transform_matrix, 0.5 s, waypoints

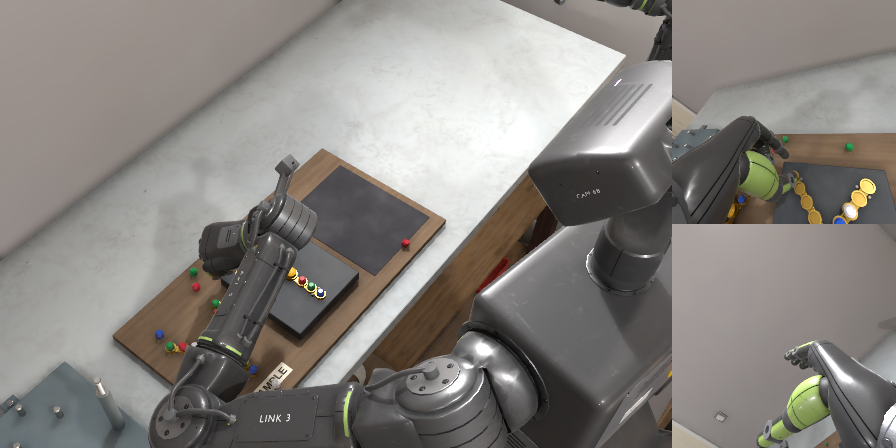R 368 -255 489, 30 95 6, 95 -30 7, 96, tips 15 -12 123, 21 106 124, 4 106 125, -13 107 122, -28 104 102. L 520 173 73, 16 -18 -97, -75 -66 0, 9, tips 15 -30 124, 15 -65 126, 7 -43 73, -9 -40 62, -21 -39 56. Camera -157 536 1093, 48 -41 -78, -65 -76 0
right matrix: -0.089 0.951 0.297 0.368 -0.037 -0.301 0.953 -0.255 0.995 0.074 0.062 0.489; gripper: 0.096; thumb: 0.015 -0.012 0.123; index: 0.021 0.106 0.124; middle: 0.004 0.106 0.125; ring: -0.013 0.107 0.122; little: -0.028 0.104 0.102
left matrix: 0.636 -0.754 0.163 0.520 -0.733 -0.656 -0.180 0.173 0.242 -0.005 -0.970 0.073; gripper: 0.009; thumb: 0.015 -0.030 0.124; index: 0.015 -0.065 0.126; middle: 0.007 -0.043 0.073; ring: -0.009 -0.040 0.062; little: -0.021 -0.039 0.056

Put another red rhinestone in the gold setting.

right matrix: -0.089 0.951 0.298 0.368 -0.038 -0.302 0.953 -0.255 0.995 0.073 0.063 0.489
left matrix: 0.639 -0.698 0.324 0.541 -0.622 -0.716 -0.317 0.229 0.453 0.001 -0.892 0.050; gripper: 0.011; thumb: 0.015 -0.029 0.124; index: 0.015 -0.065 0.125; middle: 0.007 -0.043 0.074; ring: -0.010 -0.040 0.066; little: -0.021 -0.040 0.059
